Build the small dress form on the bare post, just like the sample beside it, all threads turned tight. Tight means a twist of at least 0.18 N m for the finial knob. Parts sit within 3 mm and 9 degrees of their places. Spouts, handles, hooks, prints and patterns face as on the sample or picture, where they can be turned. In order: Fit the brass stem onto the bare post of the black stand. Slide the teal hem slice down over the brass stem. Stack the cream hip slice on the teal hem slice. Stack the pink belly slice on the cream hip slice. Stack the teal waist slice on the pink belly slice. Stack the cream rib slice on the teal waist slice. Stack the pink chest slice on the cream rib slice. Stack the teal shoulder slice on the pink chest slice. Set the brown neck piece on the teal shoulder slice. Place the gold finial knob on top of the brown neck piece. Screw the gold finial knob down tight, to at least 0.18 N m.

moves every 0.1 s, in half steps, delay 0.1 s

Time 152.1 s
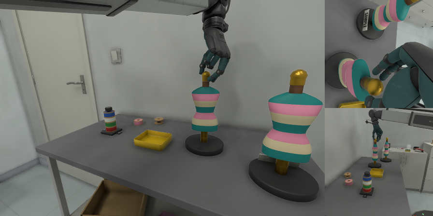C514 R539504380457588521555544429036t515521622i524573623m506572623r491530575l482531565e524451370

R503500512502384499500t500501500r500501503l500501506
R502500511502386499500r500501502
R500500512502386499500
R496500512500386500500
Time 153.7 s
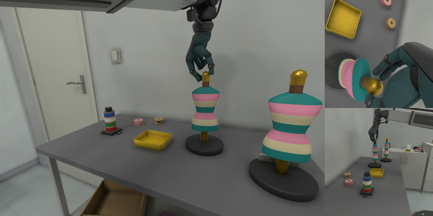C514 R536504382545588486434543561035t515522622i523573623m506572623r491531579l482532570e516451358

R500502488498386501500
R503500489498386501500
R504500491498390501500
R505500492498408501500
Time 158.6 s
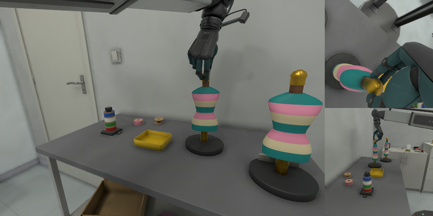C514 R537505380510589545444543429021t514525622i525562623m506561622r492529564l483531556e526451362

Rt500501500i500501500m500500499r500500501l499500500
Rt500499500m500501500r499500500l500500499
R501502502502492499500r500500499l501500500
R503502501502474499500t500499500i500501500m500501500r500500499l501500500
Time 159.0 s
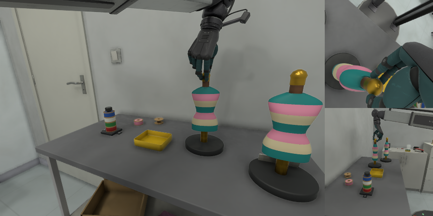C514 R537505380509588546445543428025t514523622i525564623m506563622r492529564l483531556e526451362

R506500501500456500500m500501500
R508500502500426500500t500496500i500505500m500506500r500500501l500500501
R511500503500400500500i499507500m500509500r500501507l500500506
R512500504500388500500t501498500r499501506l500500510
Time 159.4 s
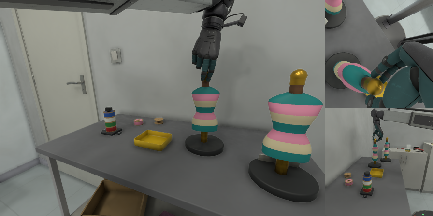C514 R537505380486588545486543411033t514520622i525568623m506568622r492529566l483531557e527451365

R513500506499386498500t501501500i499504500l500500506
R510500508499386498500t501502500r499501503l500500506
R508500509500386500500t501502500m500501501r500501503l500500505
R506500510502386499500r500501503
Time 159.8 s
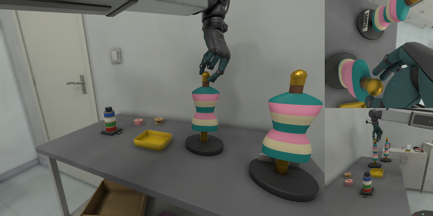C514 R538505380457588520555543429036t515521622i524572623m506573622r491531574l482530566e524451370

R505500511502386499500t500501500r500501503
R501500513502386499500l500501502
R499500513500386500500r500500502l500501502
R496500512502386499500
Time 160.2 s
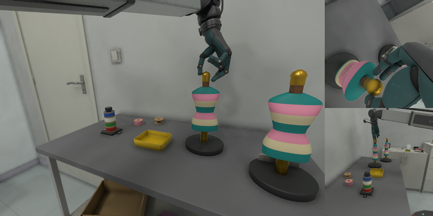C514 R539505381455588483589544492035t515522622i524572623m506573623r491531577l482531568e519451370

R495500510502386499500r500500501l500501502
R492500510502386499500
R491502508500386500500
R490502506500386500500
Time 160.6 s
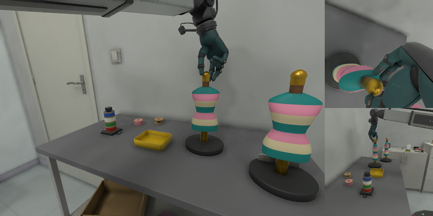C514 R538505382482588456566544561035t515522622i524572623m506573623r491532578l482532570e515451367

R489500502501386502500
R490500499501386502500
R490500499501386502500
R491502496501386502500
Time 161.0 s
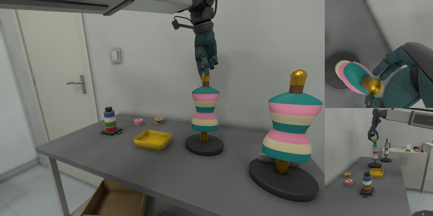C514 R537505382520588457500544590035t515522622i524572623m506573623r491532578l482532570e514451362

R491500494501386502500
R495500492500386500500
R495500492500384500500
R496502490500384500500
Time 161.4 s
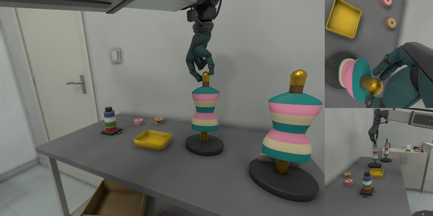C514 R536505382545588486434544561035t515522622i524572623m506573623r491532578l482532570e517451358

R500502488498386501500
R501502487498386501500
R503500489498390501500
R505500492498408501500
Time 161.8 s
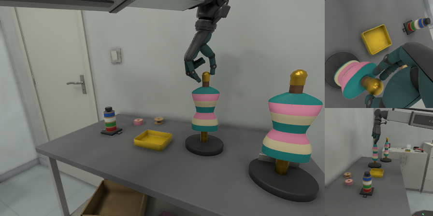C514 R536505381541588524410543493035t515522622i524572623m506573623r491532578l482532570e522451358

R507500496498432501500
R505502497498458501500
R503500498498478501500
R502500499500490500500
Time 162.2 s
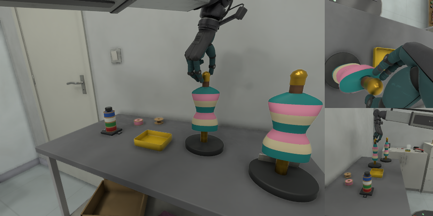C514 R536505380529589536418543462035t515522622i524572623m506573623r491532578l482532570e524451359

R501500502
hold
hold
R501500502498504501500t500502500i500499500m500497500
R499500503498506501500t500505500i500496500m500494500
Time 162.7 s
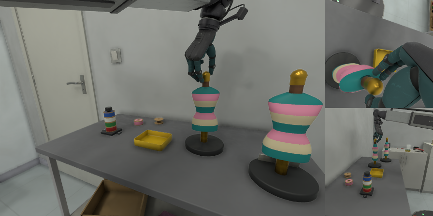C514 R536505380529588536418543461035t515522622i524572623m506573623r491532578l482532570e524451360

R499500503500508500500t500505500m500494500
R499500503500510500500t500499500i500496500m500494500
R499500503500520500500t500499500i500495500m500494500
R498500504500536500500m500494500
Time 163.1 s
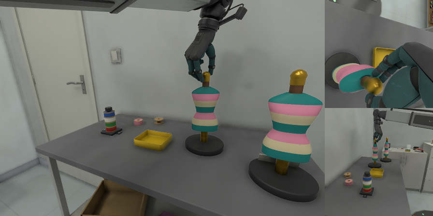C514 R536505381531589534416542467028t515524622i524568623m506566623r491532578l482532570e524451360

R497500507500564500500i500495500m500494500
R499500510500590500500t501508498m500496498
R500500512500604500500t502523493i498490498m500489495r500499496l501500498
R501502513500608500500t504535486i497483495m499483491l502499496
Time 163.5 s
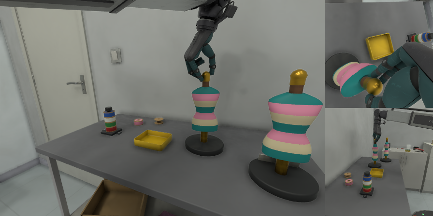C514 R536505381544589514410543512024t515525622i524565623m506562623r491532578l482532570e520451358

R503502512500608500500t505537483i497480493m499481490r500499496
R505500511500608500500t505538482i497478493m499480490r500499496l502500496
R506500510500608500500r500499496l502500496
R508502509502608499500i496480494r500499496l501499496
